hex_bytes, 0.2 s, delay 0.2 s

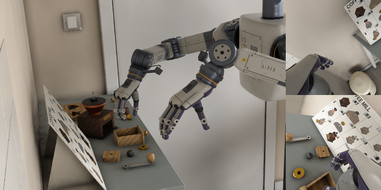R -91 624 1655, 0 100 0, -70 0 -71, 45, tips 15 17 124, 24 77 126, 7 77 125, -10 40 66, -21 39 59. L 83 476 1133, 0 100 0, 97 0 23, 96, tips 15 12 123, 21 -106 124, 4 -106 125, -13 -107 122, -28 -104 102. Camera 747, -2 31 95, 100 6 0

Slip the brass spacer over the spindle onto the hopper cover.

9068049108017FE7BC871800800800800800800800800800800800800800800800800800800800800800000800800800800800800800800800800800800800800800
